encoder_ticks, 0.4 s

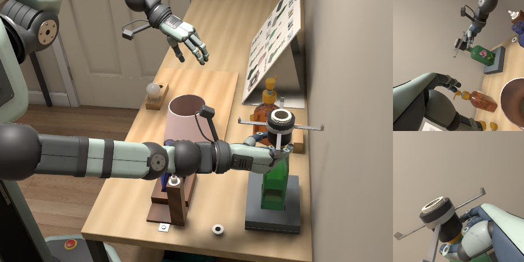R joints 90 -17 47 45 -7 23 30, 661 244 988, 25 95 -21, 97 -25 -1, 29, tips 13 11 104, 13 68 105, 5 36 62, -8 33 55. L joints 166 24 -66 137 -56 7 -82, 374 420 1024, 36 14 -92, -91 27 -31, 70, tips 13 2 105, 20 -81 105, 5 -81 106, -8 -34 55. Torso joints 726. Base. Camera 829 -373 1545, -38 67 -64, 89 46 -5
3067,1855,2584,2560,1963,2312,2387,29,13,11,104,13,68,105,5,36,62,-8,33,55,3940,2318,1299,3610,1411,2129,1114,70,13,2,105,20,-81,105,5,-81,106,-8,-34,55,726,0,0,2048

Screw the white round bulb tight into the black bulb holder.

3069,1856,2585,2563,1963,2314,2387,29,13,10,104,13,67,105,5,37,61,-8,33,55,3844,2377,1092,3625,1280,2047,1087,70,13,2,105,20,-81,105,5,-80,106,-8,-34,55,726,0,0,2048
